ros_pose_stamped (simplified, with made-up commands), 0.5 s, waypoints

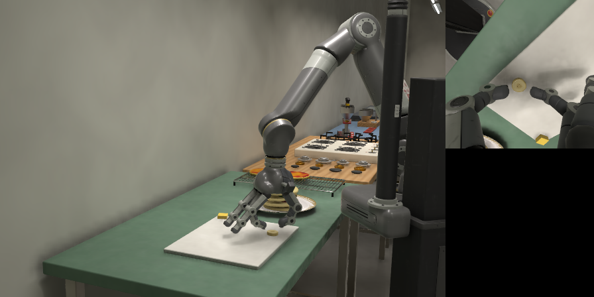R 103 412 37, 0 2 -100, -4 100 2, 38, tips 0 -32 158, 30 125 157, 0 29 161, -30 125 157. Base. Camera -1219 970 510, 94 -29 -17, -29 -96 1
pose: {position: {x: 0.1029, y: 0.4116, z: 0.0366}, orientation: {x: -0.021, y: 1.000, z: 0.010, w: 0.001}}
gripper: {position: 0.0377}
thumb: {thumb_x: 0.0000, thumb_y: -0.0316, thumb_z: 0.1578}
index: {index_x: 0.0303, index_y: 0.1247, index_z: 0.1567}
middle: {middle_x: 0.0000, middle_y: 0.0294, middle_z: 0.1606}
ring: {ring_x: -0.0303, ring_y: 0.1246, ring_z: 0.1571}
base: {forward: 0.0000, left: 0.0000, turn_left: 0.000}

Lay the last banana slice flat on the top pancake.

pose: {position: {x: 0.1033, y: 0.4110, z: 0.0197}, orientation: {x: -0.021, y: 1.000, z: 0.009, w: 0.000}}
gripper: {position: 0.0380}
thumb: {thumb_x: 0.0000, thumb_y: -0.0313, thumb_z: 0.1582}
index: {index_x: 0.0303, index_y: 0.1245, index_z: 0.1572}
middle: {middle_x: 0.0000, middle_y: 0.0295, middle_z: 0.1605}
ring: {ring_x: -0.0303, ring_y: 0.1252, ring_z: 0.1569}
